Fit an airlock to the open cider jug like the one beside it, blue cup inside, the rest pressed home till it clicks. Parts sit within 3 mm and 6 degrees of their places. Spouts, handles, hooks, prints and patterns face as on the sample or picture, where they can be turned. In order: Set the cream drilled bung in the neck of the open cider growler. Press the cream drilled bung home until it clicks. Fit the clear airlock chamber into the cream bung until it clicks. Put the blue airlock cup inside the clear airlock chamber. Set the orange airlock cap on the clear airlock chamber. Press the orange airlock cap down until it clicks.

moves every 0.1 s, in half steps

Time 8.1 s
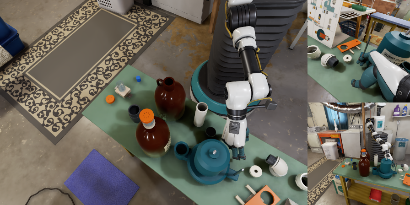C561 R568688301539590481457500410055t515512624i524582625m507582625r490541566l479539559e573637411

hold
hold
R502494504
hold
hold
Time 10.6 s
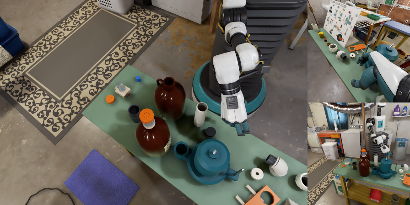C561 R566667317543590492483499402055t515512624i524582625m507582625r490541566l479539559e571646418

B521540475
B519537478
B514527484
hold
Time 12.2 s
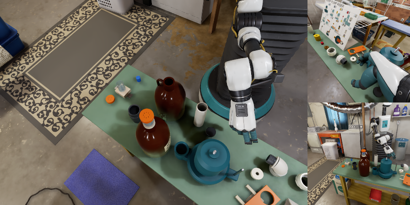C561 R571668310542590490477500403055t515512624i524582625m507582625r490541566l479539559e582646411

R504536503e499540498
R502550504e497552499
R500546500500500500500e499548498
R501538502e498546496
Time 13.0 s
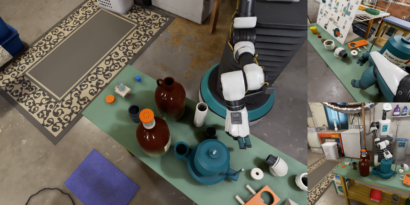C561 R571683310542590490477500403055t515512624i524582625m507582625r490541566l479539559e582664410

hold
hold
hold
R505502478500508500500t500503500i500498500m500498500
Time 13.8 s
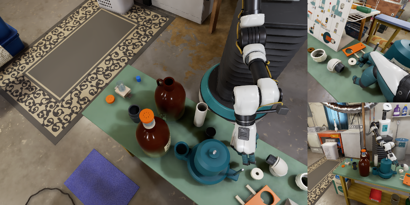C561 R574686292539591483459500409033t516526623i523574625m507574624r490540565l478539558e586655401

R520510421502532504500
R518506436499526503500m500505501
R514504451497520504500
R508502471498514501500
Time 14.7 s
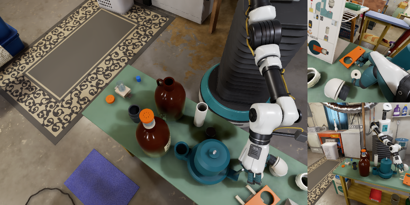C561 R577688279534591476442500418048t514515625i523578625m507578625r490540566l478539560e589638389

hold
hold
hold
R502498504
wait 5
R504494503
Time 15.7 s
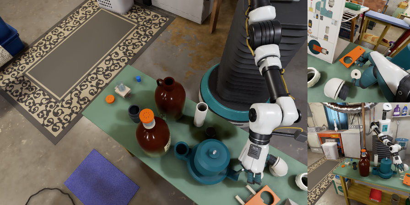C561 R577688279534591476442500418048t514515625i523578625m507578625r490540566l478539560e589639389

hold
hold
R501496502
hold
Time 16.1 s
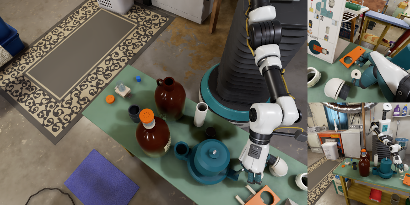C561 R577688279534591476442500418048t514515625i523578625m507578625r490540566l478539560e589639389

hold
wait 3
R503514505
R504530507t501508499i500495500m500495500
R504536507
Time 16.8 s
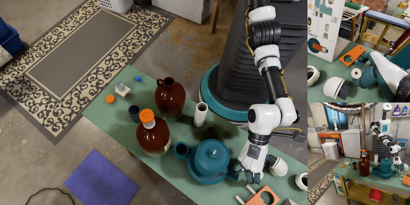C561 R577691279534591477442500418046t515517625i523577625m507577625r490540566l478539560e589639390

R502528504i500495500m500495500
R501514502t500504500i500495500m500495500
Rt500498500i500495500m499500500
Rt500505499i500498499m500497499r500500499
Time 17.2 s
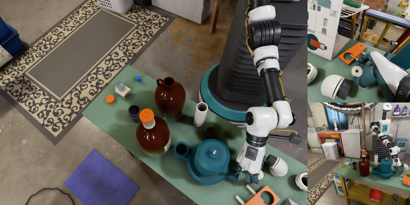C561 R577695279534591476442500418036t515521624i523571625m506572625r490540566l478539560e588638389

Rt501520495i499492498m500492497r500500497l501500498
Rt503532490i499487497m500486495
Rt502524494i499489498m499489497r500500497l501500497
R503486505t502526492i498487497m499487496r500500497l501500497
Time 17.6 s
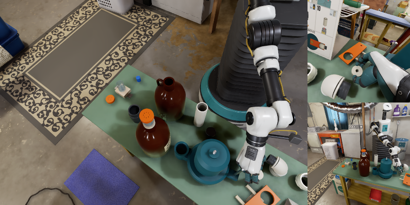C561 R577695279534591476442500418032t516525624i524571625m506572625r490540563l479539558e588638389

R501476511501498502500t502528490i498485496m499485495
R497470526499496503500t502529490r500500497l500500498
R492468542501494502500t502532488i498482495m500481494r500500497l500500498
R486466558501494502500t503533487i497481495m500480493l500500498
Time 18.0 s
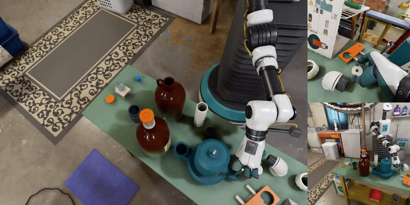C561 R576691284533592478444500417028t516527624i524568625m505573625r490540560l479539554e590647395

R480458570502492504500t502532487i498486496m501478492r500501497l500501498
R478458578504492503500l500501498
R473452582502492504500
R470450586502492504500
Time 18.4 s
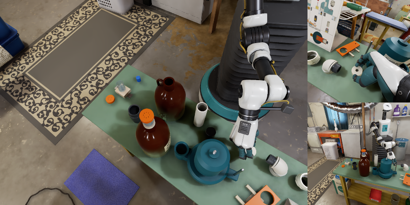C561 R571682300532593480449499414028t516527624i524567625m506573626r490541557l478540552e591658405

R467446587504492505500m499478491r500501499l500501499
R464444586504492505500
R463442585504490503500
R460442582503490501500r499502499
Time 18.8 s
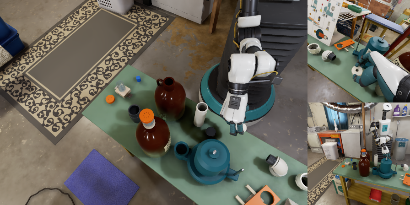C561 R563672318531594484454500411028t516527624i524567625m505573626r490542556l478541551e587665413

R456438579501490502500
R453438576502492504500
R451436573502492504500
R447436568503490501500
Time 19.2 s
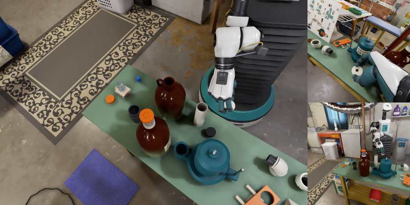C561 R553659335529595486460499409028t516527624i524567625m505573626r490543556l478541551e572668418

R442434564502490499500
R437432557500490500500
R432432548500490500500
R429434541501490497500
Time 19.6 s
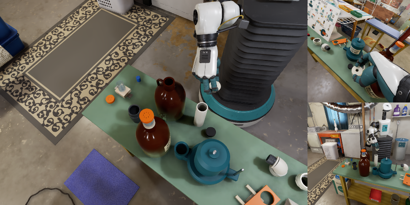C561 R540646347530595489467499406028t516527624i524567625m505573626r490543556l478541551e542661428

R425434532500490496500
R419438522498488496500t501531488
R410442508497488495500
R405450497498488492500
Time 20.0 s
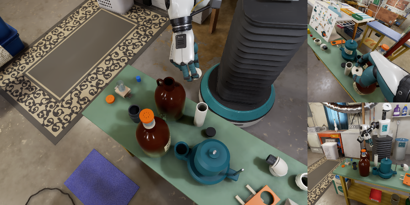C561 R522634352533594491475500403028t516527624i524567625m505573626r490543556l478541551e517641441

R403464487498488492500
R402480486497488495500
R403498494497488495500
R416512505498488496500
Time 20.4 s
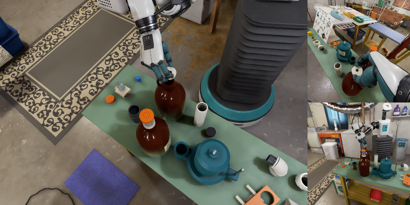C561 R501630350539592494484500401028t516527624i524567625m505573626r490543556l478541551e514631437

R439518516499492498500
R464516518500496500500
R486508511
Rt499523492i498490497m501481492l500501499
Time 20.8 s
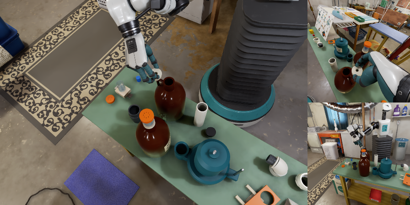C561 R491634352541591495488500401028t516527624i524567625m505573626r490543556l478541551e512629437

Rt499521494i498491498m501482493
hold
Rt500522493i498492498l501500500
hold
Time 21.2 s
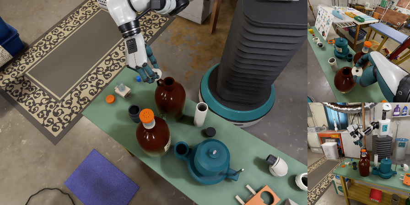C561 R491634352540591495488500401029t514525624i524566625m507572625r490543556l478542550e512629437

hold
hold
Rt502524493i498494498m499483494
hold
hold
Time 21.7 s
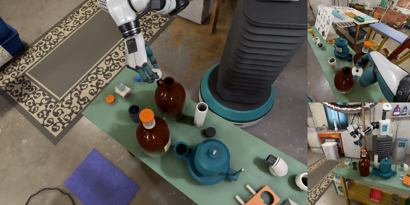C561 R491634352540591495488500401029t514526624i523567625m505572625r490543556l478542550e512629437

R512496501497500495500
R521496501495500489500
R523498502494502487500
R525498501494502487500
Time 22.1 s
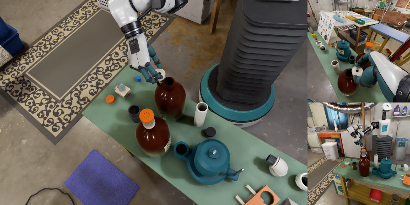C561 R495634352547588492487498401029t514526624i523567625m505572625r490543556l478542550e511629441

R524500499493502486500
R524502499493504486500
R524504499493504486500
R524506499494502487500
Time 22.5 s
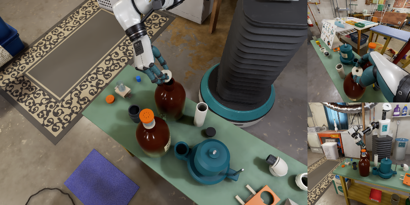C561 R500635351555582487485494401029t514526624i523567625m505572625r490543556l478542550e510629447

R516512501496502491500
R510518502
R505522502
R503522501t503523493i499493498m501483493
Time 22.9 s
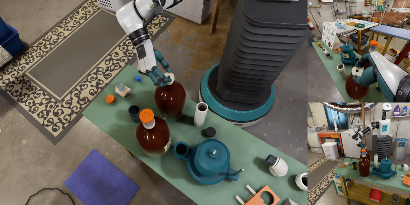C561 R501640351558580485484494402029t515526624i523567625m505572625r490543556l478542550e510630450

R503522501503500501500
R504520503504498503500t502525492i498492498m500482493
R502516504t500528490i498489497m500481493
Rt500531488i498487496m499479492
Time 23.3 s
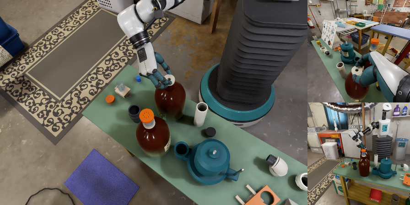C561 R501642351557581486485494401028t518527624i524567625m506572625r490543556l478542550e510632450

Rt500532487i498486495m500478491
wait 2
R503500501t499516495i498493498m499488496
R503498501t499500500i499500500m499500500
R503496501t500498500i500502500m499502500
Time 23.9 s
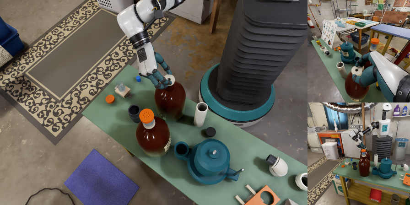C561 R501642351557581487485495401030t518526624i524568625m506574625r490543556l478542550e510632450

R502494499t500496500i500505500m500504500
R502484499t499493500i500508500m500506500r500499502l500499501
R504472498501500502500t497498500i500496500m501501500r500497511l501497509
R504470500503500514500t498506500i500497500m500497500r500497510
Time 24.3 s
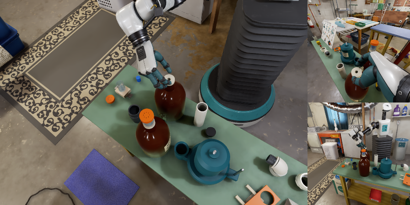C561 R501639351556582487485495401038t516521624i524570625m506578625r490541562l479540555e511632448

R508476503505500524500t500521495i499490498m500489497r500499505l501499505
R510482502506498530500t499508500i500496500m500491500r500500502l500500502
R510484502507498532500t499500501m500489501l500500501
R507488501509498531500t499495503m500491502
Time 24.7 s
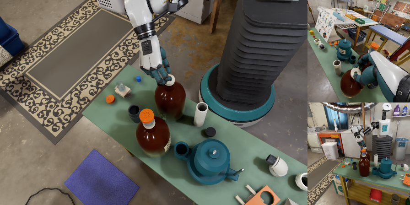C561 R501637351537593492486497401020t515531624i524565625m506566625r490540566l479539559e512633444

R508490503508498530500t499500501i500497500m500496500
R508492503506500530500t500503500i500496500m500496499
R508496503506500530500m500498500
R508498503508500530500t501512497i499496499m500494498r500500499l500500499
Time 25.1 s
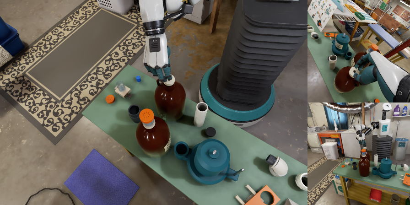C561 R502636351515599497487499401013t515533624i524561625m506560625r490540566l479539559e516637439

R510500502508500530500t500501500i500501500m500501500r501500500l501500500
R507504501505498520500t501510497i499495499m500496498r500500499l500500499
R505508502t499495501i500502501m500502501r500500501l500500501
R502514504t500505499i500498500m500497500r500500499l500500499
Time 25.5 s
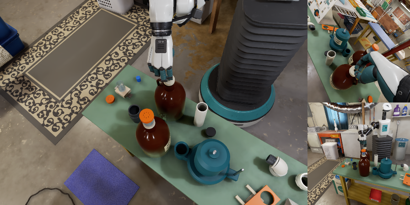C561 R502638352504600500488500401006t515538623i523559625m506558624r490540566l478539559e520641434

R502518504t499494502i501502501m500502502r500500501l500500501
R501518502502502499500m500502501
R503524501
R503530501504502498500t500494501i500501500
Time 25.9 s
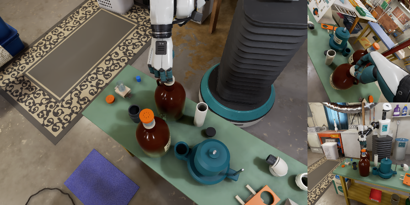C561 R502640352504600499487500401005t515537623i524559625m506557623r490540566l478539560e520642435

R501536502506500499500t500493501m500505502
R501536502t500493502m501506503
Rt500493502i500503502m501507504
R501528502505500497500m501507503
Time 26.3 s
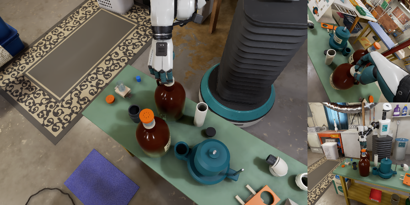C561 R502641352503600500487500401010t515533624i523558624m506557624r490540566l478539560e520642435

Ri500504503m501508504
R502520504505500497500i500505502
R502510504504500498500t501496500i501509502m501511503
R501502502t500499500m500511503
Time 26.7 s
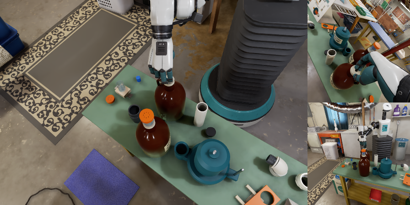C561 R502641352504600500487500401016t515529625i523560625m507561625r490540566l478539560e520642436

R502492499502498499500t500501499i501509501
R503482496499498498500i501507501m500509503
R504476498i500501500m500505502
R505480502i500496499m500497499
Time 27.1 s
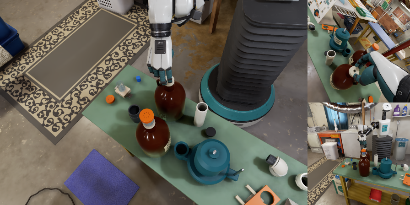C561 R502638352505600500488500401023t515531624i524567626m507571628r490540566l478539560e519641435

Rm500493498
hold
R501496502m500496499
R501494502t500493500i500507500m500506499
